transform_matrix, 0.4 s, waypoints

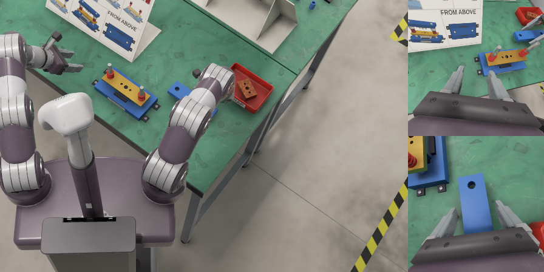R 492 -304 34, 35 43 -83, 78 -63 0, 86. L 566 102 153, 38 -61 -69, -85 -52 -1, 54. Base. Camera -513 -110 1802, 43 -12 -89, -5 -99 11
right matrix: 0.517 0.780 0.353 0.492 0.647 -0.626 0.435 -0.304 0.560 0.004 -0.828 0.034; gripper: 0.086
left matrix: 0.356 -0.854 0.378 0.566 -0.595 -0.520 -0.613 0.102 0.720 -0.007 -0.694 0.153; gripper: 0.054
base: 0.000 0.000 0.000

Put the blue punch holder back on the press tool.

right matrix: 0.512 0.781 0.358 0.493 0.645 -0.625 0.440 -0.303 0.567 0.006 -0.824 0.019
left matrix: 0.359 -0.852 0.381 0.566 -0.596 -0.523 -0.609 0.102 0.718 -0.008 -0.696 0.153
